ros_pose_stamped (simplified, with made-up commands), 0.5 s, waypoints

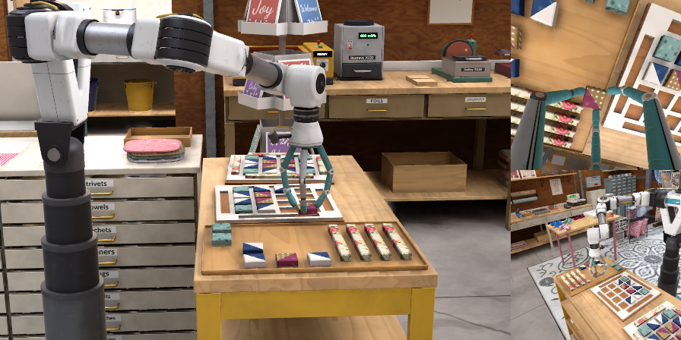R 613 -87 66, 0 0 -100, 7 100 0, 49, tips 0 -31 199, 27 16 200, -26 15 199. Base. Camera 658 -1818 605, -9 96 -25, 100 9 -1
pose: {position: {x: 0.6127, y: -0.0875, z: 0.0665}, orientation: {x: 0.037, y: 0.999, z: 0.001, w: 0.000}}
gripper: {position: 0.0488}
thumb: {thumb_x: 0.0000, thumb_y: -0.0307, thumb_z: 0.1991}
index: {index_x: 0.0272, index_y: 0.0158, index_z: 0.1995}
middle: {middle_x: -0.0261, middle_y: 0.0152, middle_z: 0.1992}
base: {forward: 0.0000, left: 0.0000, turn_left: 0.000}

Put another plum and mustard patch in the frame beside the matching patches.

pose: {position: {x: 0.5566, y: 0.1105, z: 0.0695}, orientation: {x: 0.049, y: 0.999, z: -0.001, w: -0.001}}
gripper: {position: 0.0340}
thumb: {thumb_x: 0.0000, thumb_y: -0.0254, thumb_z: 0.1983}
index: {index_x: 0.0191, index_y: 0.0109, index_z: 0.1974}
middle: {middle_x: -0.0189, middle_y: 0.0113, middle_z: 0.1976}
base: {forward: 0.0000, left: 0.0001, turn_left: 0.000}
